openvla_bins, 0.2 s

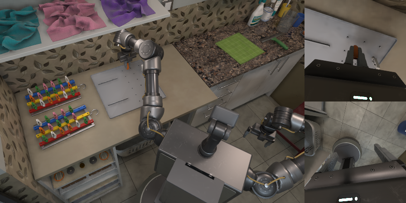R 578 216 1232, -6 58 81, 88 41 -23, 110. L -165 -238 1463, -6 57 82, 86 -39 33, 11. Base. Camera 1977, 6 -58 -81

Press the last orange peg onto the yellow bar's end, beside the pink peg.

128 128 128 128 128 128 255 112 147 112 129 113 106 0 128 128 128
